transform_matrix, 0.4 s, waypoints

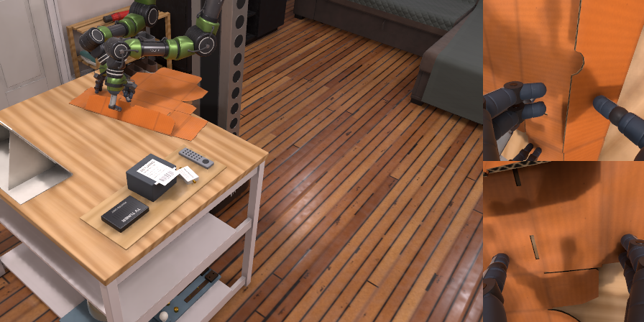R 476 -63 16, 0 0 -100, 25 -97 0, 126, tips 0 -76 145, 12 74 146, -12 75 146. L 514 60 45, -34 -10 -93, 90 24 -36, 50, tips 0 41 132, 12 -26 131, -12 -26 130. Base. Camera 1501 1352 1051, -63 -45 -63, -62 78 6
right matrix: 0.969 0.246 0.002 0.476 0.246 -0.969 -0.004 -0.063 0.001 0.004 -1.000 0.016; gripper: 0.126; thumb: 0.000 -0.076 0.145; index: 0.012 0.074 0.146; middle: -0.012 0.075 0.146
left matrix: -0.262 0.902 -0.344 0.514 0.965 0.243 -0.098 0.060 -0.005 -0.358 -0.934 0.045; gripper: 0.050; thumb: 0.000 0.041 0.132; index: 0.012 -0.026 0.131; middle: -0.012 -0.026 0.130
base: 0.000 0.000 0.000

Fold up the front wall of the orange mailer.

right matrix: 0.969 0.246 0.001 0.476 0.246 -0.969 -0.007 -0.064 -0.001 0.007 -1.000 0.007; gripper: 0.118; thumb: 0.000 -0.072 0.146; index: 0.012 0.070 0.148; middle: -0.012 0.072 0.148
left matrix: -0.263 0.898 -0.354 0.518 0.965 0.244 -0.099 0.062 -0.003 -0.367 -0.930 0.051; gripper: 0.042; thumb: 0.000 0.032 0.132
